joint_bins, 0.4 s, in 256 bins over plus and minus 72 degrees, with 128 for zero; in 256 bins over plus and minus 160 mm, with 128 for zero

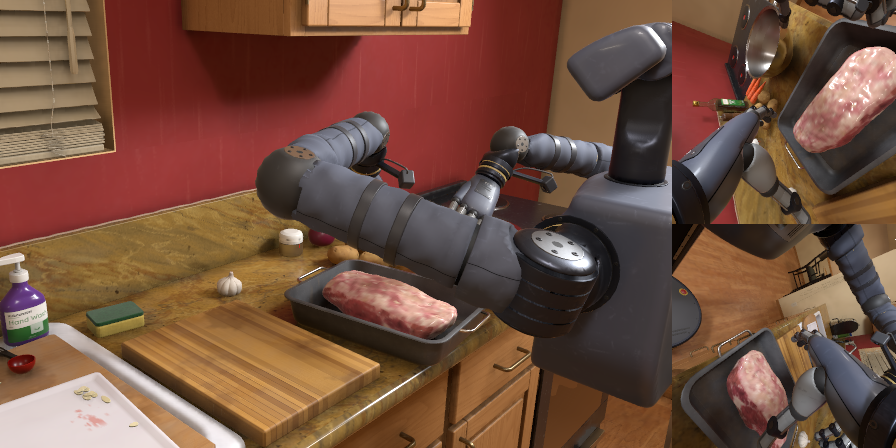R joints 86 65 -73 132 -67 59 123, 380 -115 182, 38 19 -91, -41 91 2, 96, tips 15 -33 110, 21 126 110, 4 127 111, -12 127 108, -30 122 87. L joints 106 24 -92 97 90 -63 -21, 550 -4 203, 41 23 -88, -6 97 23, 96, tips 15 33 110, 21 -126 110, 4 -127 112, -13 -127 108, -30 -122 87. Torso joints 717. Camera -224 926 598, 63 -71 -30, -74 -67 3

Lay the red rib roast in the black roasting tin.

done
